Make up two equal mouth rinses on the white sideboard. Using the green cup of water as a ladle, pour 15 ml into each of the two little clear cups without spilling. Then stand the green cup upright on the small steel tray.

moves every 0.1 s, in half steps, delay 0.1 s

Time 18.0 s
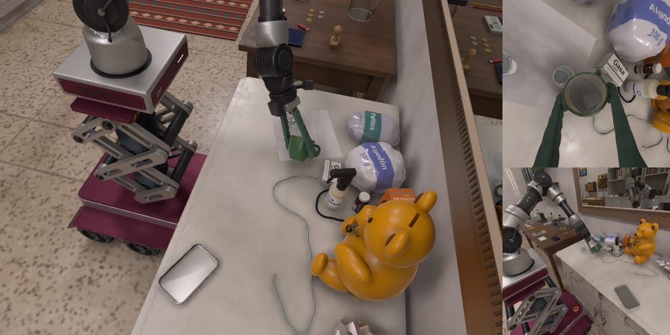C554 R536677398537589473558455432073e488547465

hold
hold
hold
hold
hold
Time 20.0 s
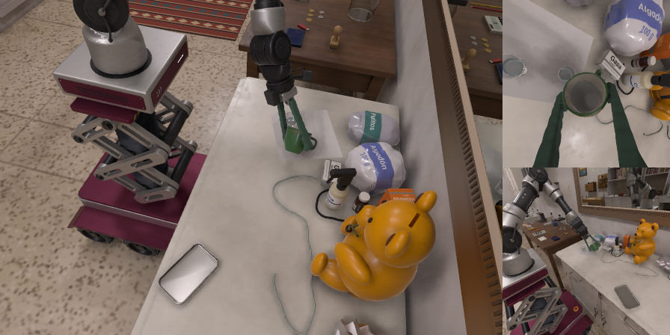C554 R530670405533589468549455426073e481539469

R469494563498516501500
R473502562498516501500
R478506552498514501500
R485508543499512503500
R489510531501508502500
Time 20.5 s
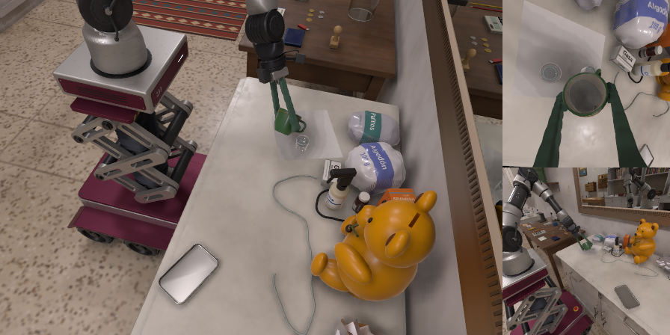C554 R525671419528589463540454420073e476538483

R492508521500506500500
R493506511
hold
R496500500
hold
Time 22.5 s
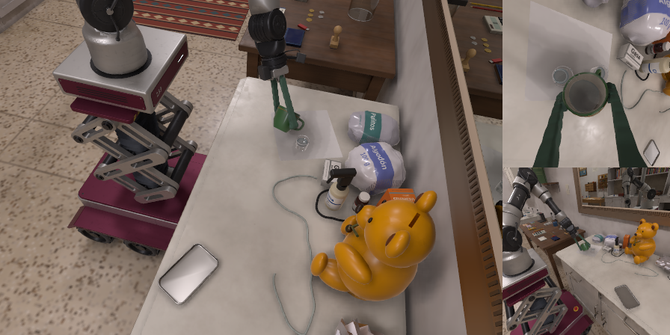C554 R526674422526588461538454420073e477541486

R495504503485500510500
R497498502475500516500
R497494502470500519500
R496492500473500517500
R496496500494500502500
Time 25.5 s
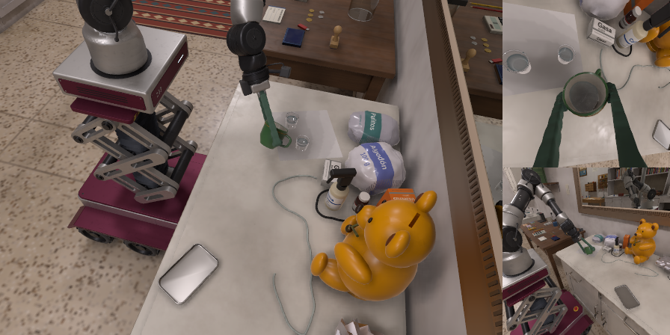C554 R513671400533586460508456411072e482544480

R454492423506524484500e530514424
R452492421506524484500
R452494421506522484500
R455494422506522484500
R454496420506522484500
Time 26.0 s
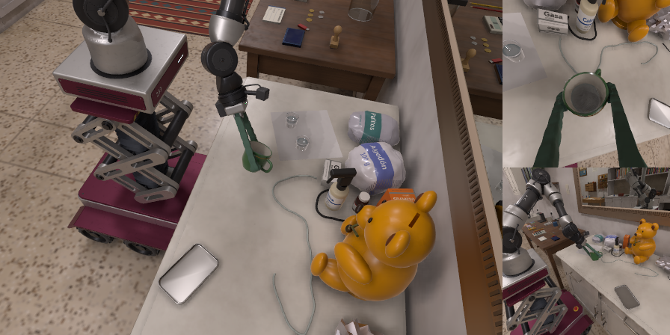C554 R501669376537583458479463409072e487546459

R451496420506522484500
R451496420505522485500
R453498418505522485500
R454500420506522484500
R454500420506522484500
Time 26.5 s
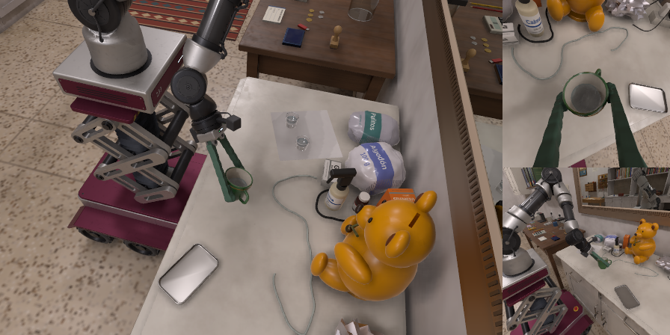C554 R489669353540579454456473414072e486548433

R452500421506524484500
R455500422506524484500
R456502424505524482500
R456504426507524481500
R458504430507524481500
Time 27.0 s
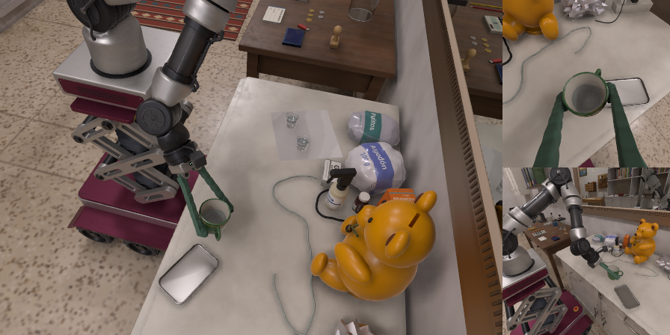C554 R478670334542576451436486424072e479551410

R459504431505524482500
R463506438505526482500e483528451
R466508443506524484500e489530460
R469510451504514491500
R473512458
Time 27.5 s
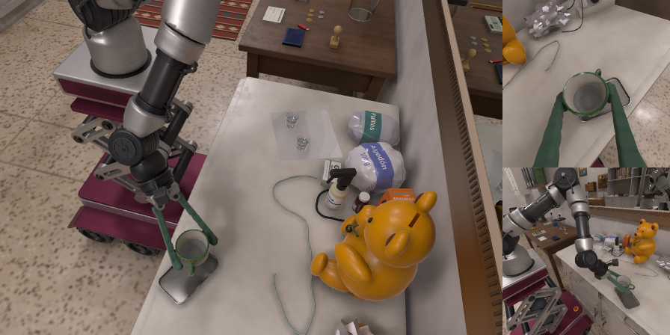C554 R469673317542573446421500439072e471555394

R484508475
R491502489500500500500
hold
hold
hold
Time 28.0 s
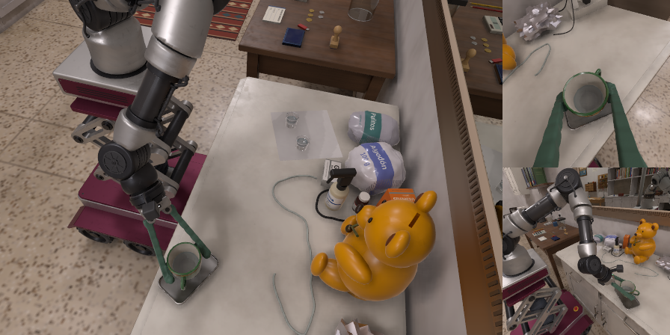C554 R467674313542573446421500439072e469557391

R498498501
hold
R500498500
hold
hold
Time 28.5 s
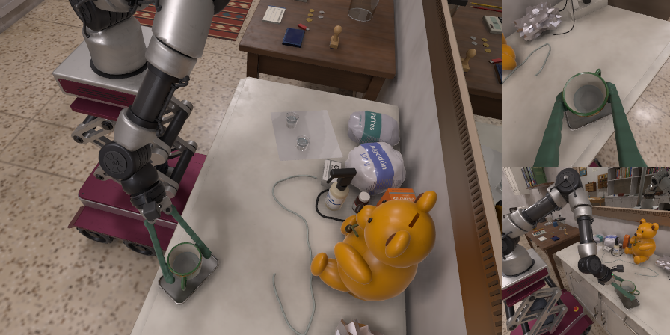C554 R468674313542573446421500439072e469557391

hold
R496502500
R496510500
R496518500501500497500
R498520501
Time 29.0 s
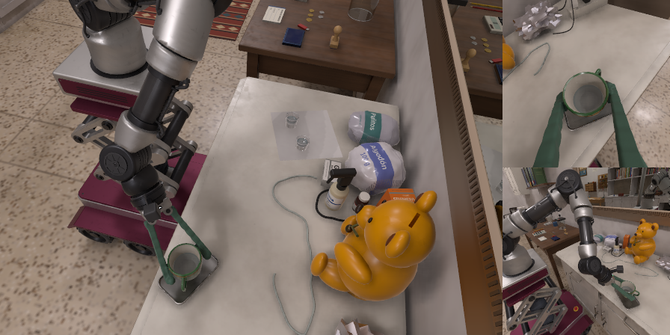C554 R467677313542573446421501439072e469559390

R498518501
R498514501
R497510502
hold
hold
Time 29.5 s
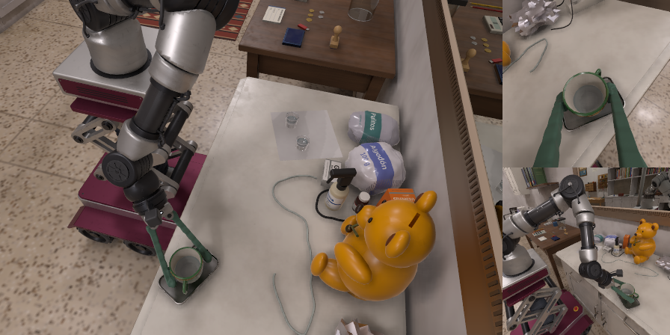C554 R468680313543573446421501439072e470563388

hold
R497500499501500497523
hold
R498500501500500500500
R498498501
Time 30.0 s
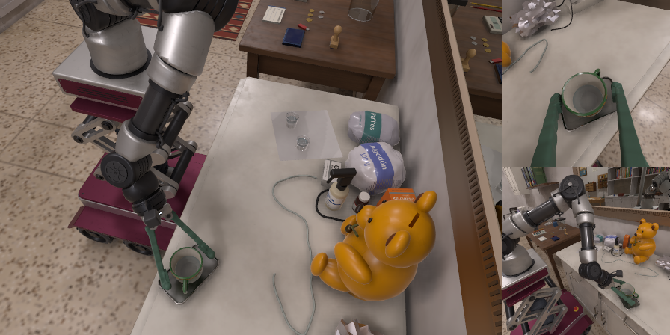C554 R468680313543572446421502439096e470563388

R497498502
R493494504
R491486508
R482466521
R471446533
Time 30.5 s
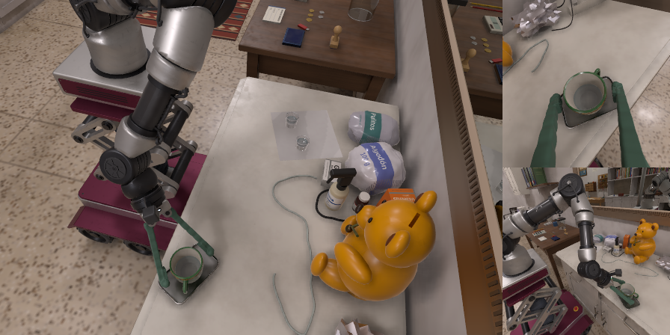C554 R466677316543572446421502439096e469559389

R467430538
R469422536e490434544
R473422532
R477430524
R484454515
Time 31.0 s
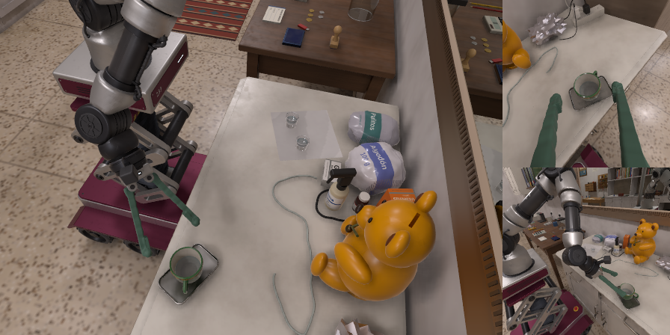C554 R459657325543572446421502439096e462540399

R491478508
R496492500
R497496499
hold
hold
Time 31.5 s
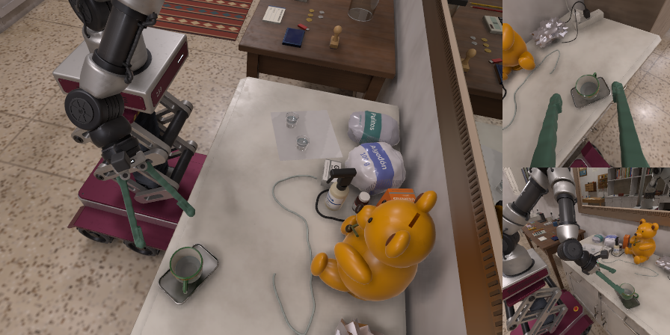C554 R458654325543572446421502439096e460537400

hold
hold
hold
hold
hold
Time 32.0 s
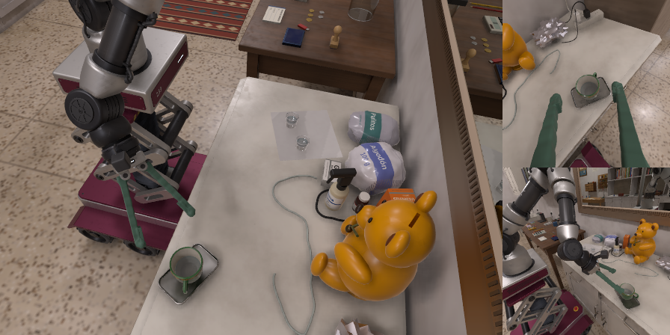C554 R458654325543572446421502439096e460537400

hold
hold
hold
hold
hold
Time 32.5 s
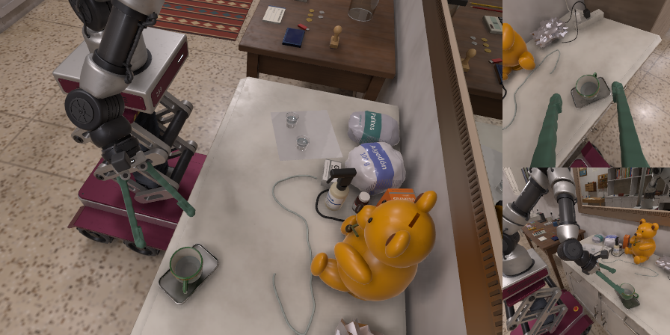C554 R458654325543572446421502439096e460537400

hold
hold
hold
hold
hold
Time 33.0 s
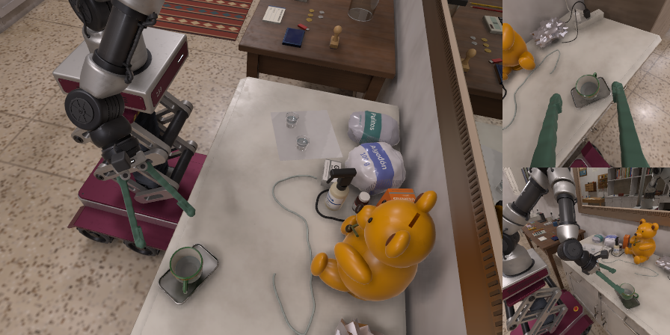C554 R458654325543572446421502439096e460537400

done
